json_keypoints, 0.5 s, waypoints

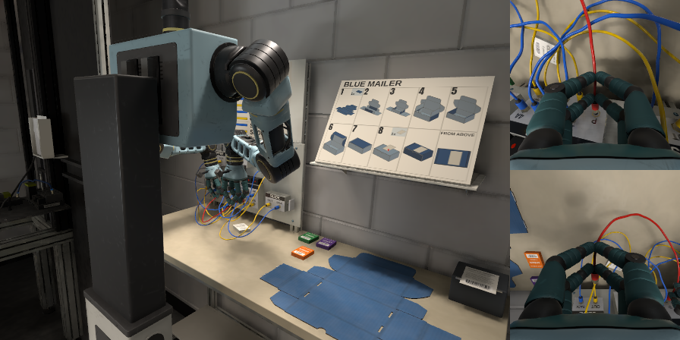R 366 109 175, 0 0 -100, 0 100 0, 0, tips 18 -7 130, 19 6 130, -19 7 130, -19 -9 131. L 514 346 119, 11 -24 -97, 6 97 -23, 0, tips 19 7 131, 19 -7 130, -19 -7 131, -19 7 131. Base. Camera -423 -646 520, 75 63 -21, 65 -76 2
{"right": {"points": [366.1, 109.1, 295.4, 366.2, 99.1, 175.4, 366.2, 119.1, 175.4], "thumb": [18.5, -6.6, 130.1], "index": [18.6, 5.9, 129.7], "middle": [-18.6, 6.8, 130.1], "ring": [-18.6, -9.1, 131.2]}, "left": {"points": [500.7, 374.3, 234.6, 514.6, 355.7, 116.5, 513.4, 336.3, 121.1], "thumb": [19.0, 7.4, 130.8], "index": [18.6, -6.5, 130.2], "middle": [-18.6, -7.4, 131.0], "ring": [-18.6, 7.4, 130.7]}, "base": [0.0, 0.0, 0.000]}

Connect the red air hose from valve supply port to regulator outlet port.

{"right": {"points": [366.2, 109.1, 295.5, 366.2, 99.1, 175.5, 366.2, 119.1, 175.5], "thumb": [18.5, -3.2, 128.4], "index": [18.6, 0.4, 127.1], "middle": [-18.6, 0.5, 127.0], "ring": [-18.6, 0.3, 127.0]}, "left": {"points": [504.1, 374.2, 234.3, 518.2, 355.8, 116.2, 517.1, 336.4, 120.8], "thumb": [19.0, 2.3, 128.7], "index": [18.6, 0.5, 127.2], "middle": [-18.6, 1.2, 126.9], "ring": [-18.6, -0.7, 127.6]}, "base": [0.1, -0.1, 0.000]}
